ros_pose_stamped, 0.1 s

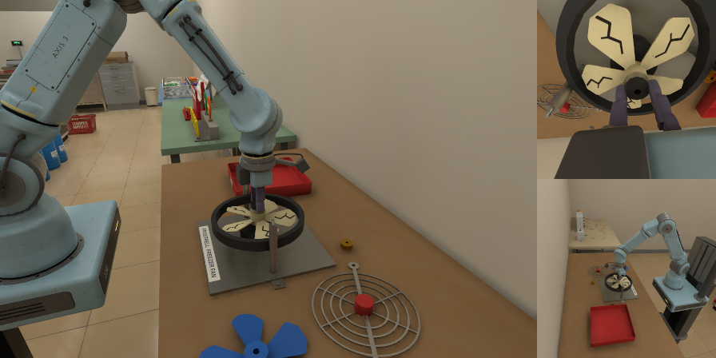R 510 -71 109, 0 0 -100, -2 100 0, 27. Base. Camera 356 -621 429, 28 87 -41, 95 -31 -2
pose: {position: {x: 0.5102, y: -0.0708, z: 0.1094}, orientation: {x: -0.011, y: 1.000, z: 0.001, w: 0.002}}
gripper: {position: 0.0273}
base: {forward: 0.0000, left: 0.0000, turn_left: 0.000}

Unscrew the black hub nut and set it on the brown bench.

pose: {position: {x: 0.5111, y: -0.0703, z: 0.1094}, orientation: {x: -0.059, y: 0.998, z: 0.001, w: 0.001}}
gripper: {position: 0.0178}
base: {forward: 0.0000, left: -0.0001, turn_left: 0.000}
